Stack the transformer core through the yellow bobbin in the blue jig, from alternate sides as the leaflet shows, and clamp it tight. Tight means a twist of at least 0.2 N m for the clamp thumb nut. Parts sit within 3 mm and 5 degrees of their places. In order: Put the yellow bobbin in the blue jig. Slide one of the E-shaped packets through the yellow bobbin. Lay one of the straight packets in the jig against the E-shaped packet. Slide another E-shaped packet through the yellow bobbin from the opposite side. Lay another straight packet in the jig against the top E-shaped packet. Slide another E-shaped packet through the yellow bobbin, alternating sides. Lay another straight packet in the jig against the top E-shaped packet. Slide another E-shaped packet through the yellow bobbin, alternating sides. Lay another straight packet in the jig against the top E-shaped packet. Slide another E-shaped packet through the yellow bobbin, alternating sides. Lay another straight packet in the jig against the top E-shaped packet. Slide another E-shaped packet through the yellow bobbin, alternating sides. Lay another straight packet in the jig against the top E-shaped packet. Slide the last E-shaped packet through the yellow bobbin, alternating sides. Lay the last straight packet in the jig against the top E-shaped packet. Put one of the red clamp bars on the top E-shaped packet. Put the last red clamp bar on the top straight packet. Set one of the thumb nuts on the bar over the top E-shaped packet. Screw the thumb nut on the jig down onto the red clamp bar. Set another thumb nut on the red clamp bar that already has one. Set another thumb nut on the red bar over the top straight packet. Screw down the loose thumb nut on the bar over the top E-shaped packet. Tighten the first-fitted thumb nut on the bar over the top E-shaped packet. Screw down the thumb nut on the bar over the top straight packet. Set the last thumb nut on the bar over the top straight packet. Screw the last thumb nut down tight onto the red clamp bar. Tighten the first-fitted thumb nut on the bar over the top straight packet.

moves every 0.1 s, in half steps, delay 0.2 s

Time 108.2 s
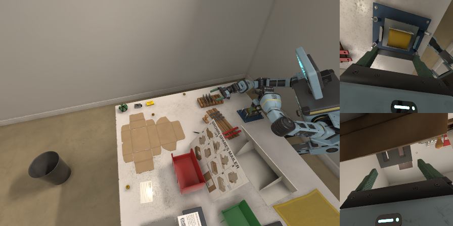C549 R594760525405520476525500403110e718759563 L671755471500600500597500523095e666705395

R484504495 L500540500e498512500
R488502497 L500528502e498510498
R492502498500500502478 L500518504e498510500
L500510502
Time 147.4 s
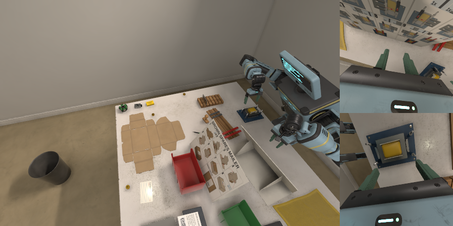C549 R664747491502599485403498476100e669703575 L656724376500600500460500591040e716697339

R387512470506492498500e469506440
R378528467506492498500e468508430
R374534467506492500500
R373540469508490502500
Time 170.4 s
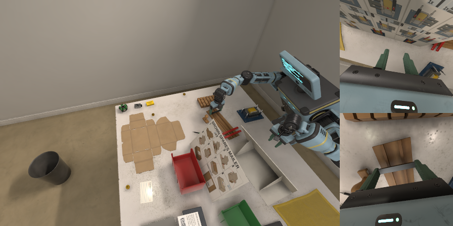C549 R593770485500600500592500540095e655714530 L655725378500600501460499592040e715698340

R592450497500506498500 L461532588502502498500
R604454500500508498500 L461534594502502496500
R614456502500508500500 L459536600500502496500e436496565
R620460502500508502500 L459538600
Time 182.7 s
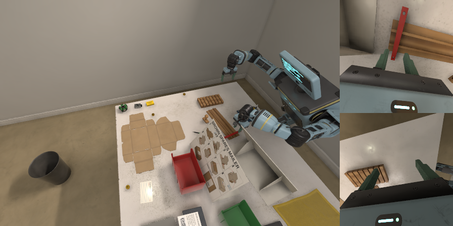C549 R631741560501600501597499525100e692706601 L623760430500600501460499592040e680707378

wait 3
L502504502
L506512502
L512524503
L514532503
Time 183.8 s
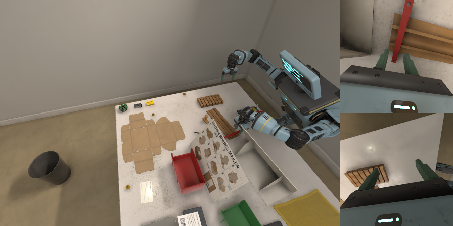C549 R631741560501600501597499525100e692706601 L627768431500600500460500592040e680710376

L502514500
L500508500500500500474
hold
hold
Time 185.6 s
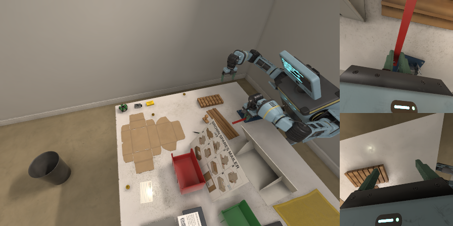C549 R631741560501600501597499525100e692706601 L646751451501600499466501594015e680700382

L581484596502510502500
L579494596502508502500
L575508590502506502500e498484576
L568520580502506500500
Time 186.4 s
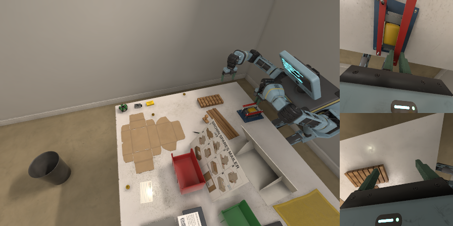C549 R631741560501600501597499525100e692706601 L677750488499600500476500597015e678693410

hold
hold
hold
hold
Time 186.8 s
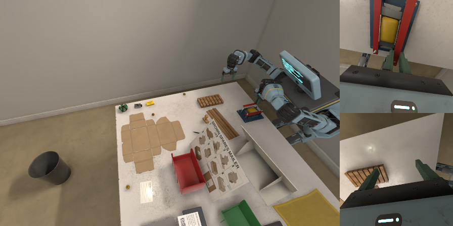C549 R631741560501600501597499525100e692706601 L679753489499600500476500597015e677694413

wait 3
L500502500504500500500
L500504500508498502500
L498508498510498503500
L498508498514498503500
L500508498512498503500
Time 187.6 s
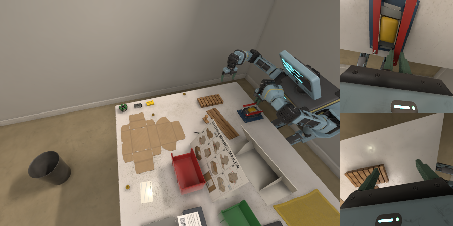C549 R631741560501600501597499525100e692706601 L679753489499600503476497597015e677695411

L500506498508500502500
L500508500
L500512500502500500500
L500510502
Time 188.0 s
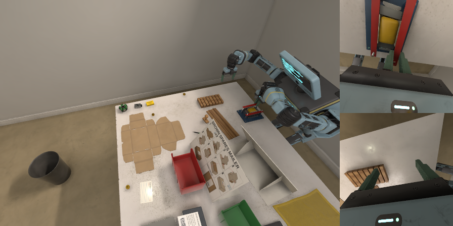C549 R631741560501600501597499525100e692706601 L678755489497599511475489596015e676697406

hold
L500500504500502502500
L500500506498504502500
L500502504492502500500
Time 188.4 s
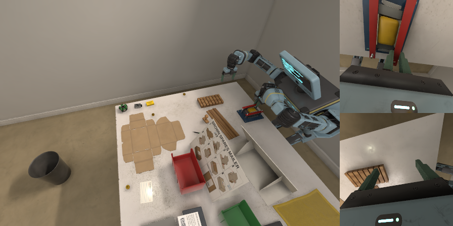C549 R631741560501600501597499525100e692706601 L678757489497599512475488596015e676698406

L500504500488500497500
L500506498486500497500
L500508496486498497500
L500504498490498499500
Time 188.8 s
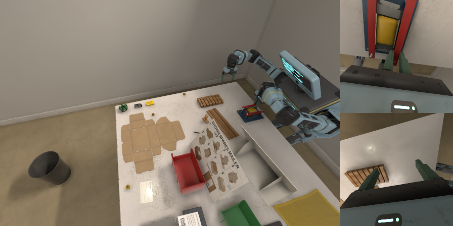C549 R631741560501600501597499525100e692706601 L678757490498600507477493597015e676697410

Le504490508
hold
hold
hold
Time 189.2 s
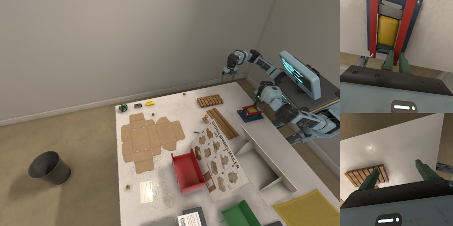C549 R631741560501600501597499525100e692706601 L678758489499600499476500597015e677696413

hold
L500502500
L500504500
L500508500
L500510500
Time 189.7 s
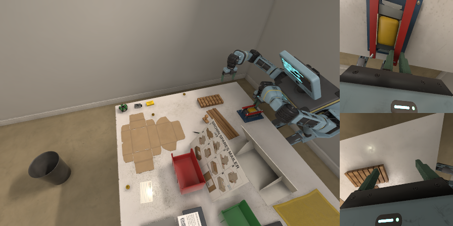C549 R631741560501600501597499525100e692706601 L678759489499600500476500597015e677696413

L502514500
L502520498
L502512498
L502504500500500500510
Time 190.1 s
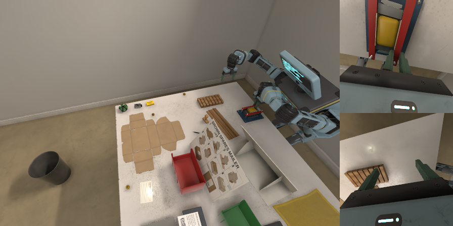C549 R631741560501600501597499525100e692706601 L678760489498600500476500597015e676697414

L502502500500500500508
hold
L498500498
hold
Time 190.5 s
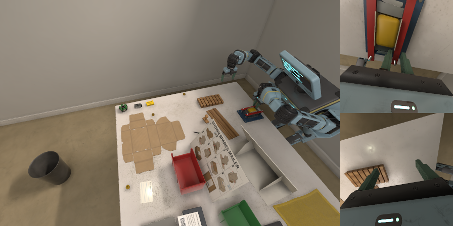C549 R631741560501600501597499525100e692706601 L679762489498600500476500597023e676698414

L500494500
L500484500
L500466500
L498448500
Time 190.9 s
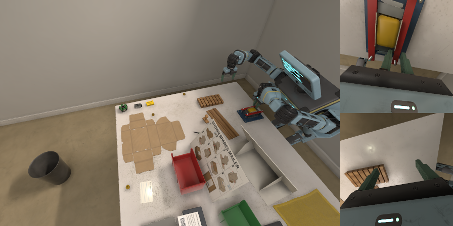C549 R631741560501600501597499525100e692706601 L679761489498600500476500597023e676698413

L492432494498504500500
L485424485496508502500e515460487
L466432466494518504500
L447444445490528505540
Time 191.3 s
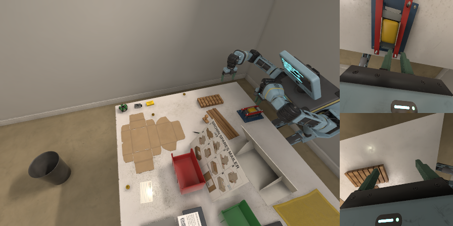C549 R631741560501600501597499525100e692706601 L677749488498600499478500598023e678693412

L428458424486538507540
L417468409483544509540
L415472403481546509540e509492442
L415472401479546511540
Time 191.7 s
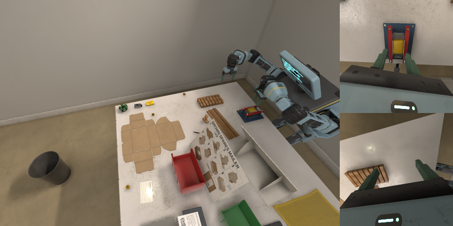C549 R631741560501600501597499525100e692706601 L665737475492599492501508600054e680688405

L417470403479544511534
L415468401477544511500
L419464402475546511500e516488455
L421458400473546511500e520484457
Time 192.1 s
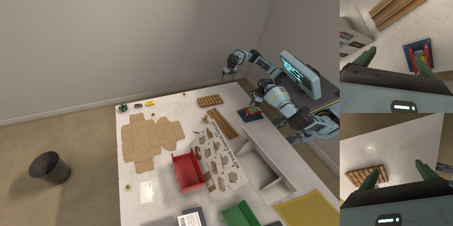C549 R631741560501600501597499525100e692706601 L646731453481597482533524591110e682687393

L425452402471546510500e522484459
L427448400468548508500e524482461
L433442402464546508500
L437438401462544506500
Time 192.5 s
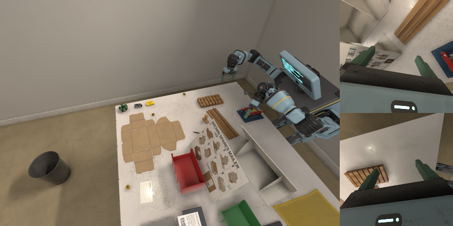C549 R631741560501600501597499525100e692706601 L630721431467590472560543567110e686685383

L441436397458542502500
L448436393454538498500
L454440389452530493500e523480483
L460444386450524491500e519480489
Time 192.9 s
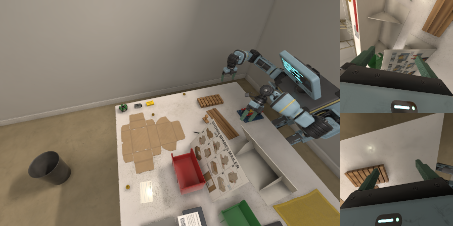C549 R631741560501600501597499525100e692706601 L616707409454579459575559530110e691681376

L466452384451518485500e514486493
L468458378451514481500e510490495
L475464376453510479500
L481466375455506476500
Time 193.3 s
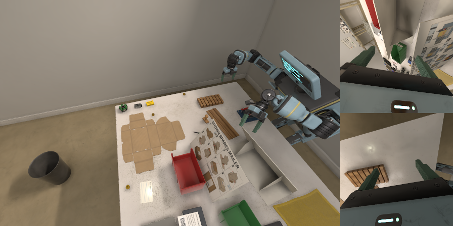C549 R631741560501600501597499525100e692706601 L608696383454566441584555495110e695678373

L485468371457504474500e497514490
L487470373461506474500e497520484
L493468373463508474500e499520478
L499466376467508474500e503518476
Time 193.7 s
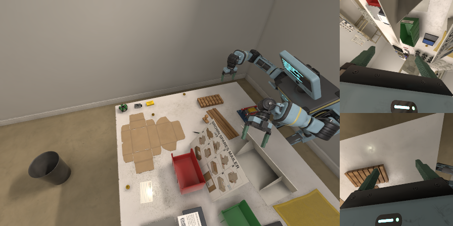C549 R631741560501600501597499525100e692706601 L604689355462552424591533476110e695679371

L503462378471512474500e505518472
L506458382473514477500
L510460392475514479500
L509462410481512483500
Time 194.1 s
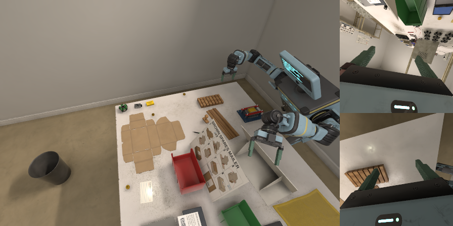C549 R631741560501600501597499525100e692706601 L604682331465542416594510466110e695683366

L507472438487510489500
L504484466490506493500
L503492484
hold
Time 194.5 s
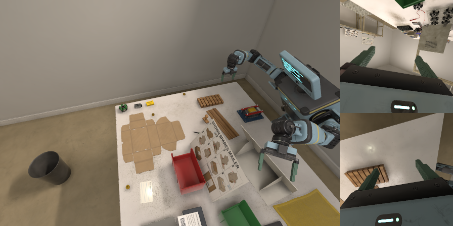C549 R631741560501600501597499525100e692706601 L607674310463534414590491457110e698683362

hold
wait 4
L498502502
hold
hold
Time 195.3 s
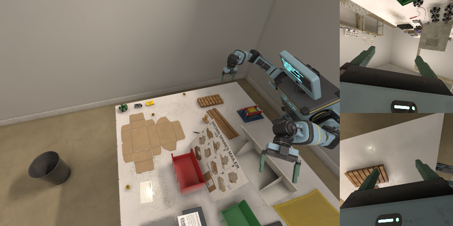C549 R631741560501600501597499525100e692706601 L607673309463534414590490457110e698683362

hold
B499501499
B497505498
B494511496
B491518493
B489523491
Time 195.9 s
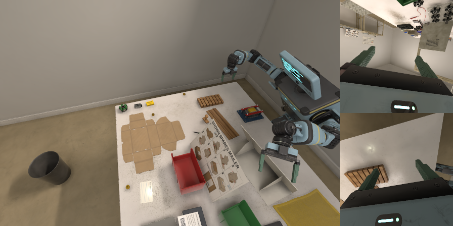C549 R631741560501600500597499524100e693706600 L606673309462534414590490457110e699684361

B487527490
B485531489
B483533488
B482535487
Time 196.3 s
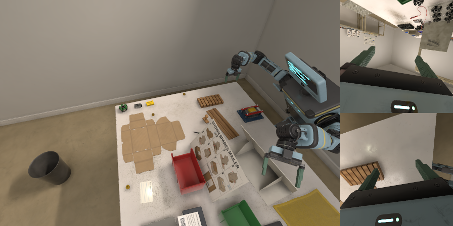C549 R638741555501600500597499522100e702706593 L608673305461534414589490455110e702684354

B482535487
B483534487
B484532488
B485530489
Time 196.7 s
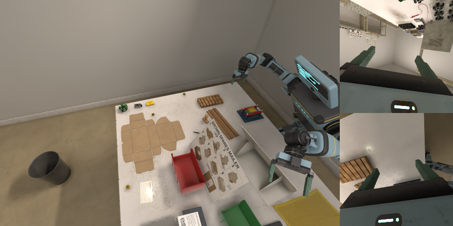C549 R653741545501600500598499518100e717706582 L612673297457534416587490451110e707684343

B487526490
B489521492
B491516494
B494511496
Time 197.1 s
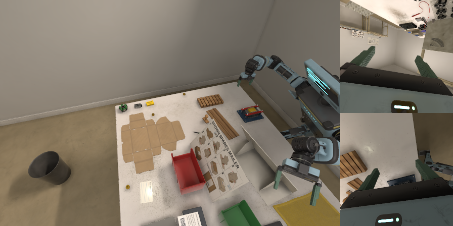C549 R664741536501600501599499515100e729706571 L614673289454534418585490448110e711684333

hold
B500503499
B500506498
B499512497
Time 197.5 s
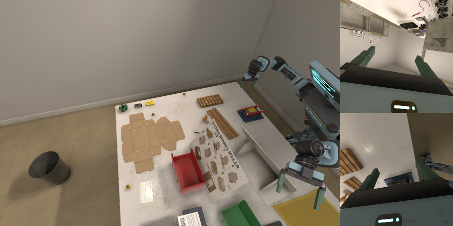C549 R668741533501600501599499513100e733706567 L615673287453534419584491447110e712684329

B499518496
B498522495
B498526493
B498530492
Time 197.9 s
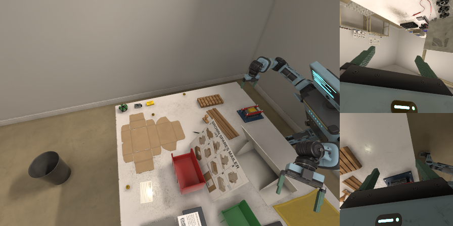C549 R669741531501600500599499513100e735706563 L614673285452533419584490447110e711684325

B498533492
B498534492
B498535492
B498535491
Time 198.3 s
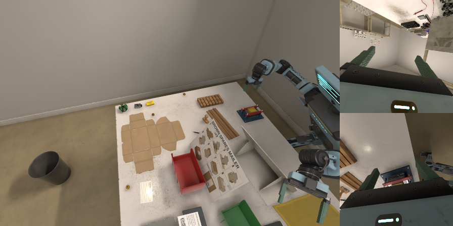C549 R672741520501600500599499510100e739706551 L612673275450534420583490445110e710684314

B497535491
B497534492
B498532493
B499529493
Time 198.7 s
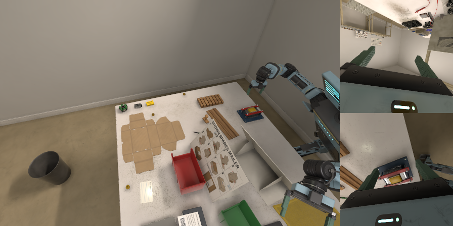C549 R676741507501600500600499508100e743706537 L609673265448534421581490442110e708684301

B499525493
B498521495
B498516496
B499511497
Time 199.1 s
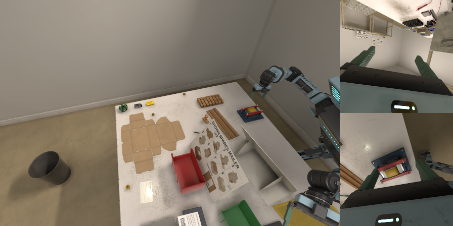C549 R678741497501600501600499505100e747706525 L606674256447534422580490441110e707684290

B500506499
hold
hold
hold
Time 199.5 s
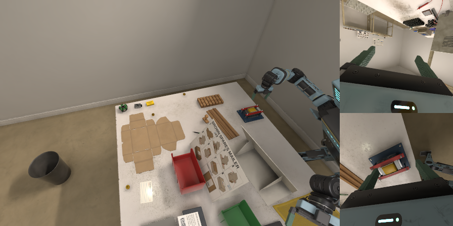C549 R680741492501600501600499505100e748706520 L606673252446534423579490440110e706684285

hold
hold
L502510496504494504460
L506522492511484511460
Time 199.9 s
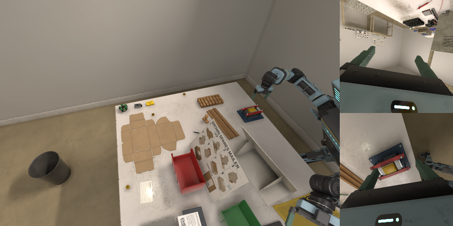C549 R680741493501600500600499505100e748706520 L606673252446534423579490440110e706684285

L513544485521470521460
L521562479528458530460
L529578474534448538471
L536586472538440544500
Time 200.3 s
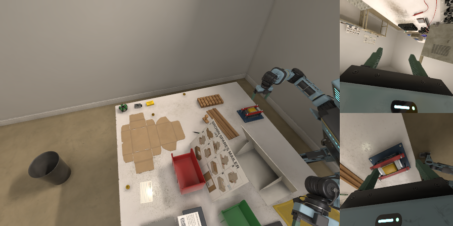C549 R680741493501600500600499505100e748706520 L607678250453536420587502450073e705686286

L541590474540436546500
L543586478540436546500
L545586478539434548500
L545586478537434548500
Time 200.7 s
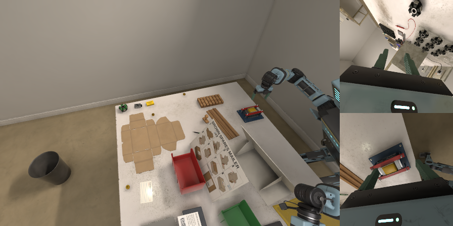C549 R679741493501600500600499505100e748706520 L616699244479550416590544503044e701693285

L545584480536432546500e505522480
L543582484536432544500
L541578486534430544500
L541580486532428542500
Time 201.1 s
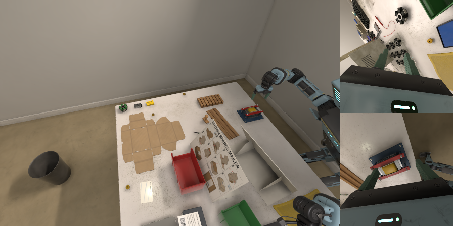C549 R680741493501600500600499505100e748706520 L626718240498568427554562556044e701699282

L539578486532426540500
L537574488530426538500
L535574490530424534500
L530574492530424532500
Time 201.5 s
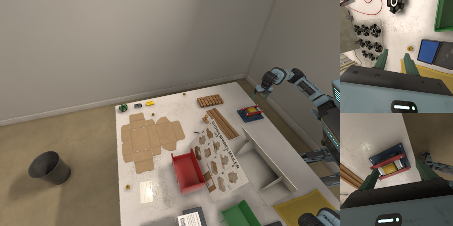C549 R680741493501600500600499505100e748706520 L633733237508583445503555583044e703706275

L528574492530424532500
L527572489530422530500e537532452
L523568491531422526500
L520564493529428522500
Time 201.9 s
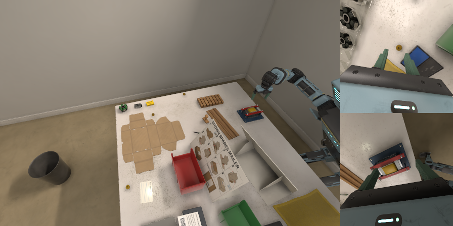C549 R679741493501600500600499505100e748706520 L641751235509596475437526573044e708714266

L516554493523442517500
L512542493517456513500
L506526498510474507500
L502516500504490502500
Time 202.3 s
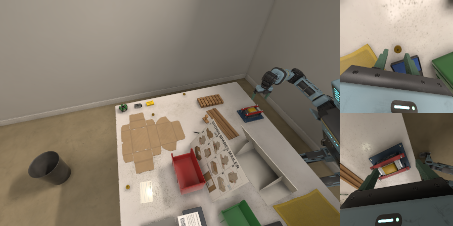C549 R680741493501600500600499505100e748706520 L645764233502600497407503536044e716721257

L500508500502498500500
hold
hold
hold
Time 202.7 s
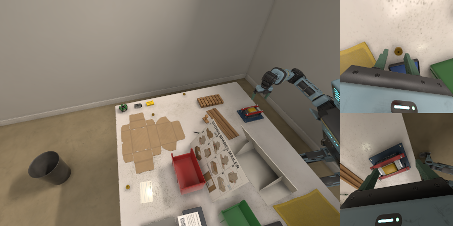C549 R680741493501600500600499505100e748706520 L645767233500600500404500528044e718724255

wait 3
L498506502
L494512504
L494520504
L494528504500500500492
L496528504
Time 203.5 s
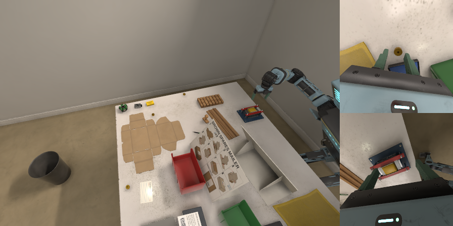C549 R680741493501600500600499505100e748706520 L645768233500600500404500528044e717724256

L496524502
L498516500
L500510500500500500464
hold
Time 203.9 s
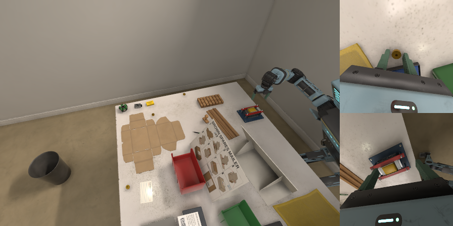C549 R680741493501600500600499505100e748706520 L644774234500600500404500528036e717727256

hold
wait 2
L500496500
L500490500
L500474502
